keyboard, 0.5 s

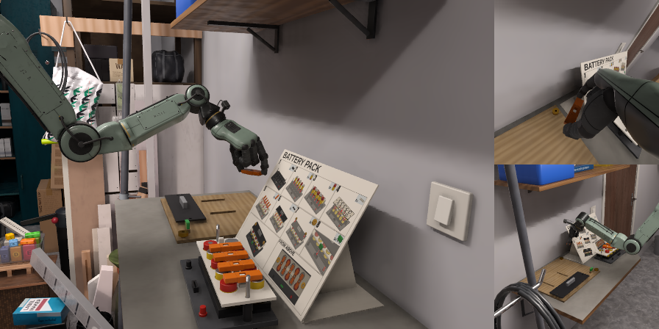R 19 253 1162, 27 94 23, 76 -6 -65, 46, tips 19 12 149, 19 101 150, 8 52 81, -14 50 71. Base. Camera 453, 0 20 98, 100 -2 0

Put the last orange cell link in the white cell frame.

> a53 f17 s68 q19 l1 x15
